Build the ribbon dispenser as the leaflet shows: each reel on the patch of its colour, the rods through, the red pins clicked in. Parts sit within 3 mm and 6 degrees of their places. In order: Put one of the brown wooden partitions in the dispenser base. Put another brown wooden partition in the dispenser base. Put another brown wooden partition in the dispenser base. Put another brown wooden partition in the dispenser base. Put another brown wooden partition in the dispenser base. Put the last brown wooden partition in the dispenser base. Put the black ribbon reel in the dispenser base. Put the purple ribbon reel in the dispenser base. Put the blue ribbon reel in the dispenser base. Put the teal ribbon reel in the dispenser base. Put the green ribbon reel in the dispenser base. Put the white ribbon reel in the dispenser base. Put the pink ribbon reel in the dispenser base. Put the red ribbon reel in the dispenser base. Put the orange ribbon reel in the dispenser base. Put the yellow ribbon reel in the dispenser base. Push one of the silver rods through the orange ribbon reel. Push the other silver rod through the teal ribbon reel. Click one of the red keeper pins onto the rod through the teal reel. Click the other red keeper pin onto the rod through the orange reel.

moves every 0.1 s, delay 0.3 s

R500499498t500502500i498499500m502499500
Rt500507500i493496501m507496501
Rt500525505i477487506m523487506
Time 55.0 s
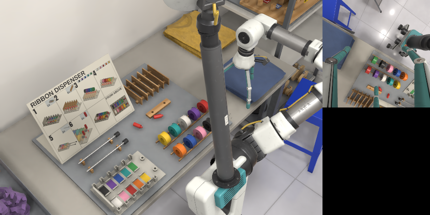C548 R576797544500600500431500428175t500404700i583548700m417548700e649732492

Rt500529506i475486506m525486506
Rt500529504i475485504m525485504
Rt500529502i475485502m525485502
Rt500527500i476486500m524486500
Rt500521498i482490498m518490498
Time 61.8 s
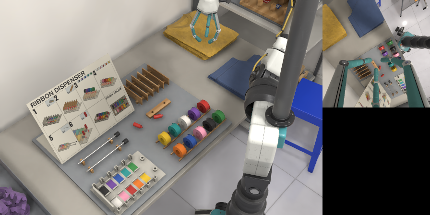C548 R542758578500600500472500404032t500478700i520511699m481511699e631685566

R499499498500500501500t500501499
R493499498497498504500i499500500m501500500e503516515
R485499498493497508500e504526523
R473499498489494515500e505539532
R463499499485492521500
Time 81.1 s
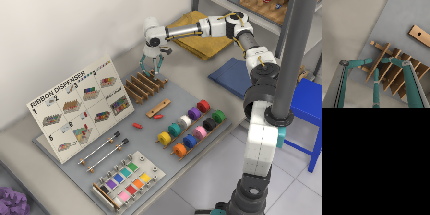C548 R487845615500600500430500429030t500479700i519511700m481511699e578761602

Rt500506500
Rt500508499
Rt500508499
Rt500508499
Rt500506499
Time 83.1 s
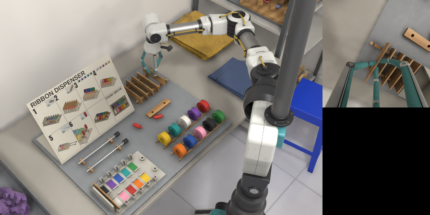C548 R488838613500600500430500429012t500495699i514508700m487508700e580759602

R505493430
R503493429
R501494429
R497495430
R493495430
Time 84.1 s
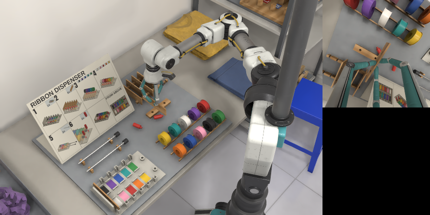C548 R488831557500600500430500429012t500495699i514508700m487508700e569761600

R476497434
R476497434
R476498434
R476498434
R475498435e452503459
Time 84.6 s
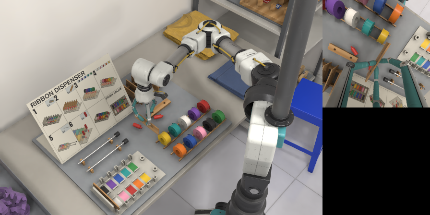C548 R480830529500600500430500429012t500495699i514508700m487508700e546764591

R475497435e454501456
R475497435e456500453
R476498434e459501451
R476498434
R476498434
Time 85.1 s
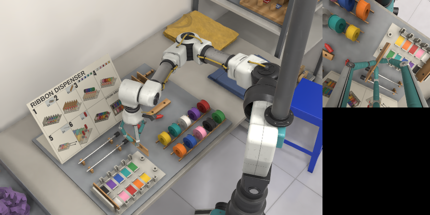C548 R469830501501600500430500429012t500495699i514508700m487508700e524766573

R475498435
R475501436
R476506443
R478513455
R484515472
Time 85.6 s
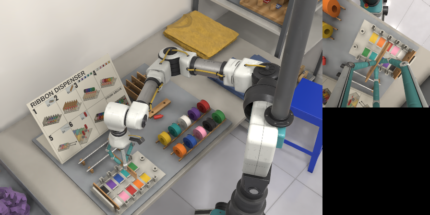C548 R458830474501600500430501429012t500495699i514508700m487508700e507766550

R491510486
R497504495
hold
hold
hold
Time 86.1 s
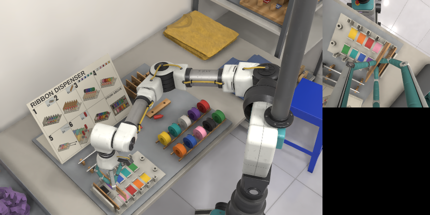C548 R450834456501600500430501429012t500495699i514508700m487508700e500768533

hold
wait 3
R502502500500499501500
R503506500500499502500
R502512500
R502517500500500502500
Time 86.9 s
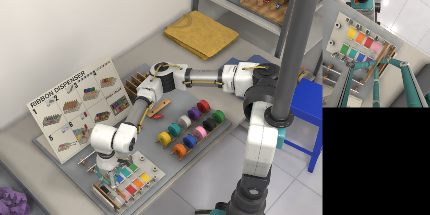C548 R449834456500600500430500429012t500495699i514508700m487508700e500768533

R501521499
R501522499e502509500
R501516499
hold
hold
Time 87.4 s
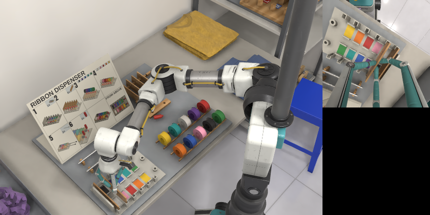C548 R450841457498600500430498429012t500495699i514508700m487508700e501772534

hold
Rt500501499i500499500m500500499
Rt500501500i499500500m500500499
Rt500499500i501500500m499500500
R501497499i502500500
R501484500t500499500m498500501
R503471504t500498500i503501500m497501500
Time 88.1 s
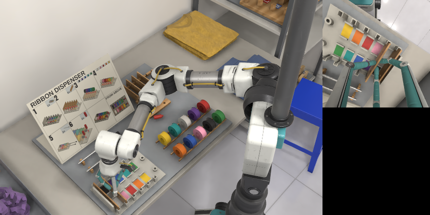C548 R450844457497600499430498428013t500494700i514509700m486509700e502773534

R509467520t500493500i505502500m495502500
R517474539t500487500i507504500m494503500
R523484555500500499500i504502500m497502500
R526491563i501500500m501500499e528496559
R528496565i498498500m502499499e532497558
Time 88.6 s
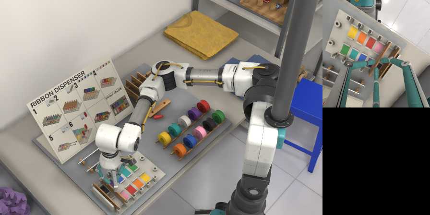C548 R451836460497600500430498428024t500487700i519511700m482511700e502770536

R528497564i497498500e536496557
R528498564
R528498564
R527498564
R527497564501500499500
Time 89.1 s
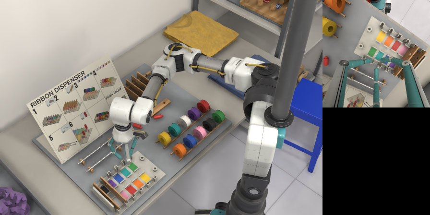C548 R462833487497600499430497428031t500479700i519511700m481511700e514768561

R527497564
R528497564
R528498564
R528497564e557489533
R527497564e557487529
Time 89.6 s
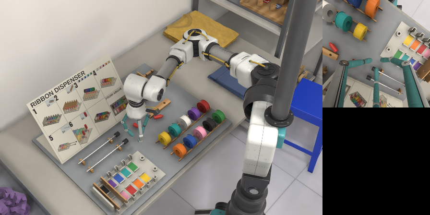C548 R473832515498600499430498428030t500479700i519510700m481511700e533767582

R526497564501500499500e556487525
R523498565e553489520
R519498566e550490516
R513499568500501499500e544490512
R508499569
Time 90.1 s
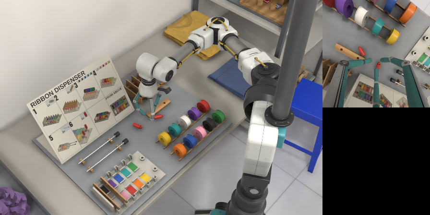C548 R484832543498600500430499428030t500479700i519510700m481511700e557763596

R501500569
R495501568
R490502568
R486502568
R484502567
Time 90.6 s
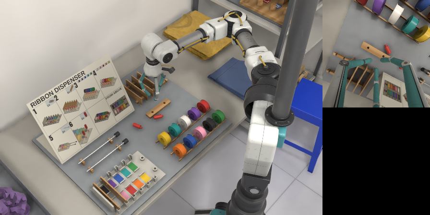C548 R488832573500600499430499429030t500479700i519510700m481511700e575759601

R483503564
R487510551
R491516535502500500500e488503498
R496515518
hold
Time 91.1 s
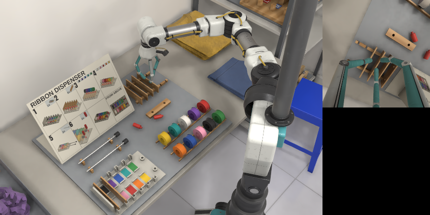C548 R482834602500600499430499429030t500479700i519510700m481511700e575759601

hold
hold
R501498498500500500500
hold
hold
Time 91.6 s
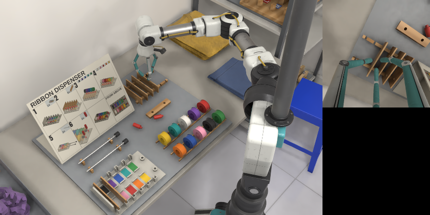C548 R480838609500600500430500429030t500479700i519510700m481511700e572760601

R501506499
R501514499
R502520500
R502518500
R503512499
hold
